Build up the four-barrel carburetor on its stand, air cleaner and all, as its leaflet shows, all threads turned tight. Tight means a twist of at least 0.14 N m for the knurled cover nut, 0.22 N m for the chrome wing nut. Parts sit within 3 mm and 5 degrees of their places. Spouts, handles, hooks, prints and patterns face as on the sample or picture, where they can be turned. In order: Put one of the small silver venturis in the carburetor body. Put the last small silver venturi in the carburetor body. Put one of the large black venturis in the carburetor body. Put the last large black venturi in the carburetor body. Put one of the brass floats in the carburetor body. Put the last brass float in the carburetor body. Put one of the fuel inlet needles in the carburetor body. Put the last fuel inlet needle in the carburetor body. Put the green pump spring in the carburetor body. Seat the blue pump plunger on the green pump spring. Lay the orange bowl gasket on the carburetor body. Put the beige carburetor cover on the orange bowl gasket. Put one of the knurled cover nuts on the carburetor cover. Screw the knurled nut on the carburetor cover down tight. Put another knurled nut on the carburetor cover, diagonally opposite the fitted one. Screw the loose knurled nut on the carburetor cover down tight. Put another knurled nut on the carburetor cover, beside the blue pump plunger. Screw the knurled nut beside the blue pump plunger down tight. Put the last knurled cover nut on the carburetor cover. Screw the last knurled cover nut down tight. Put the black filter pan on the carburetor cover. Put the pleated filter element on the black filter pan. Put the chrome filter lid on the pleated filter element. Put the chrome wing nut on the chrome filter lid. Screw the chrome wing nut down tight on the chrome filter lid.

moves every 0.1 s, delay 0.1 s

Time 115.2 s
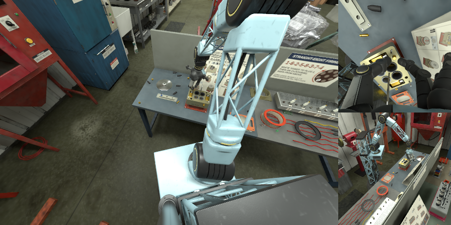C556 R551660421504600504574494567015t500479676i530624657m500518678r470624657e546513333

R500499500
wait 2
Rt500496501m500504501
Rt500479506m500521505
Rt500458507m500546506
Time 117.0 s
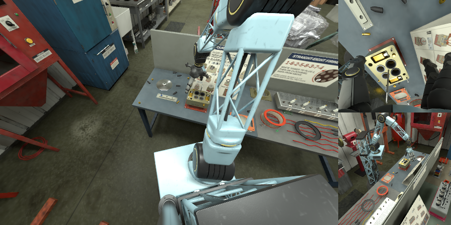C556 R550655422505600503570494571152t500408676i530625657m500590678r470624657e545512331

R485483520498482496500t500510500m500490500
R482485522497481495500t500511500m500490500
R481488522498481495500t500510500m500489500
R481490523498481495500t500508500m500489500
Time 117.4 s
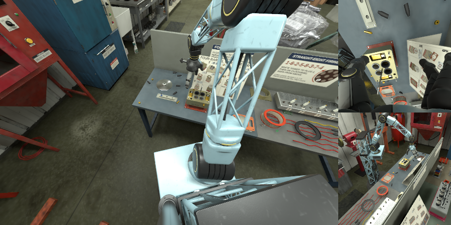C556 R543647431511599502546493588133t500420676i530625657m500577678r470624657e543514334

R481492523499482495500t500507500m500489500
R480493524499482495500t500506500m500489500
R480494524499481495500t500506499m500489500
R481493524500481495500t500507499m500489500e496508514
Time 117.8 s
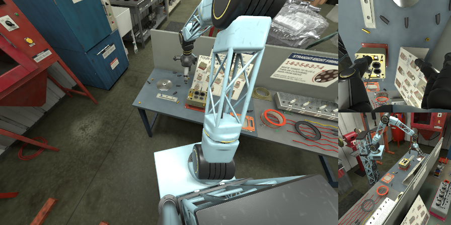C556 R536644440517598503524493597115t500427677i530625657m500565678r470624657e540516339

R481495523500481495500t500508499m500489500
R482495522501482495500t500508500m500488500
R483496519501484496500t500509500m500488498
R486495516501489498500t500509500m500488493
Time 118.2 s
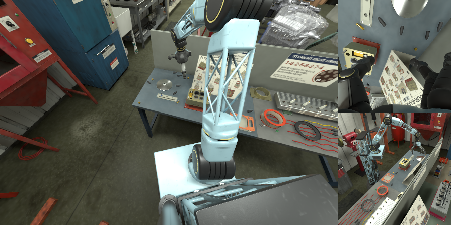C556 R528642449522597508498492600093t500435676i530625657m500552678r470624657e538520344

R491497511501494499500t500509500m500489488
R495499507t500509500m500489485
R497499504t500509500m500490488
Rt500509498m500490493
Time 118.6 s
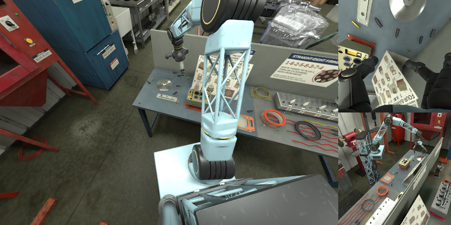C556 R525641454523597511489492599068t500445676i530625657m500536665r470624657e536522347

R501500501500500500500t500510492m500490497
Rt500511487m500490499
R500500500t500511484m500495500
Rt500511488m500495500
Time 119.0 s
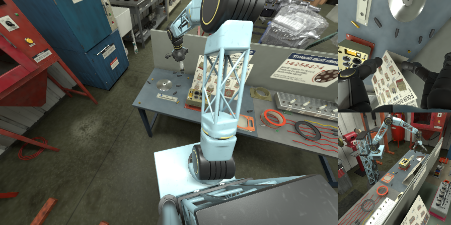C556 R525641454523597511489492599044t500458668i530625657m500525660r470624657e536522347

Rt500510493 B494500500
Rt500508498 B484500500
Rt500506500 B471500500
Rt500505501 B460500500
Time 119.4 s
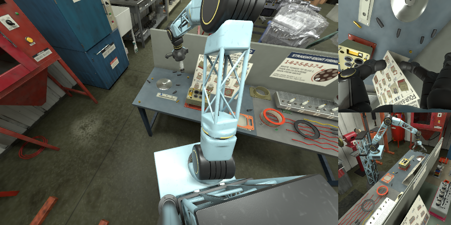C556 R525641454523597510490492599028t500470657i530625657m500522660r470624657e536522347

Rt500506500 B451500500
Rt500505500 B443500500
Rt500500499m500499500 B436500500
Rt500501499i500497502m500496499r500498502 B431500500
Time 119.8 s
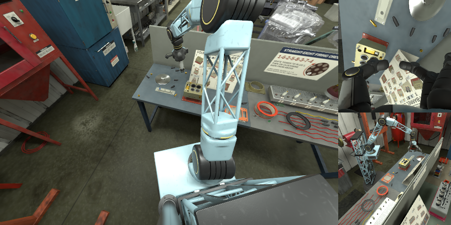C556 R525641454523597510490492599024t500474658i530625657m500521660r470624657e535522350

Rt500501500i500500501m500499500r500501500 B429500500
Rt500501500 B430500500
Rt500502501i500502499m500502501 B432500500
Rt500502500 B437500500
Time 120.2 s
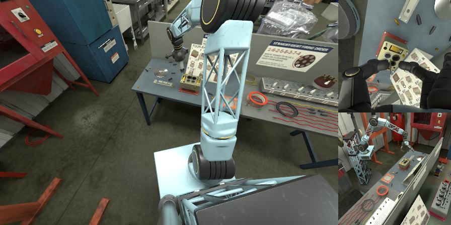C556 R525641454523597511490492599022t500475658i530624657m500520660r470625657e535522351

Rm500501500 B443500499
B451500499
B460500501
B472500501
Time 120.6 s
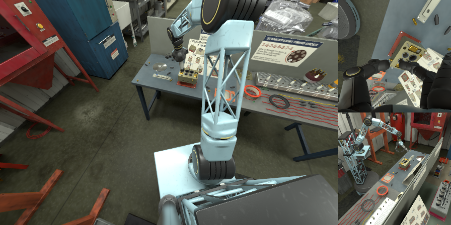C557 R527642453524597510489492599021t500476658i530625657m500521660r470625657e540521344

B485500500
hold
hold
hold
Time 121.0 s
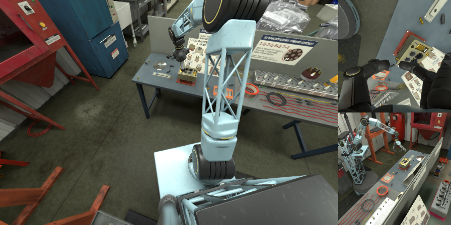C556 R529640454524597511489491599021t500476658i530625657m500521660r470625657e542521347

hold
hold
hold
hold
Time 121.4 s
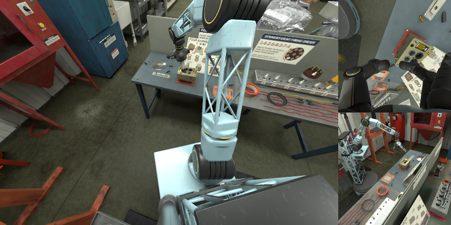C557 R527643452523597510490492599021t500476658i530625657m500521660r470625657e538522343

hold
hold
hold
R501505503
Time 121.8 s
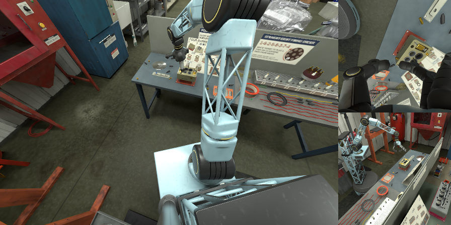C557 R526641452523597511489491599021t500476658i530625657m500521660r470625657e539521343

R497508505500499500500
R492513509500496499500
R488516511501491498500
R485520515502486497500
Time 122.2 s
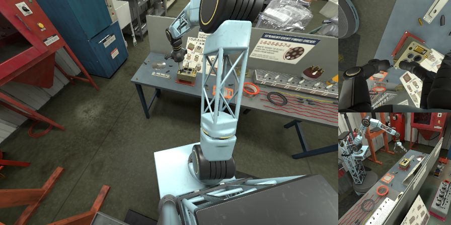C557 R522646455524596512483492598021t500476658i530625657m500521660r470625657e536524346

R486525519502483496500
R485527520502482495500
R483527519503481495500
R483526519504481496500
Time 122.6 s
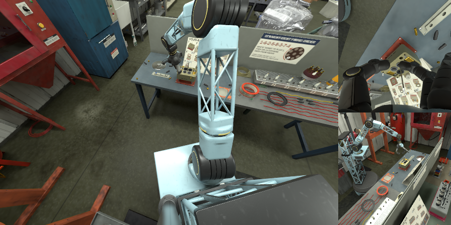C557 R516656463526594520459492591021t500476658i530625657m500521660r470625657e532530353

R484526520504481497500
R485527520504481497500
R485526520504481496500
R485526519505481496500
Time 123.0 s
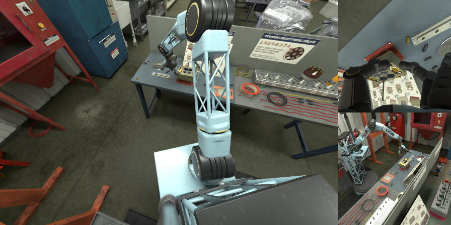C557 R509667472524592531436491577021t500476658i530625657m500521660r470625657e528536359

R485527519505481497500
R486527518505481498500
R487525517505482498500
R490521513504486499500e498521518
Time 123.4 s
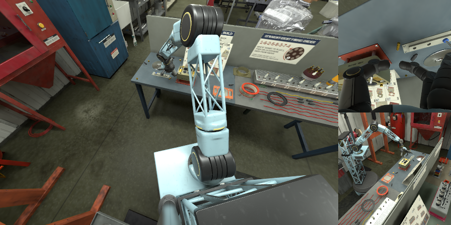C557 R504676479520589540420491559021t500477658i530625657m500521660r470625657e526541363

R492517509503491499500e499520516
R497512506502496500500e499517513
R498508502
R500503500
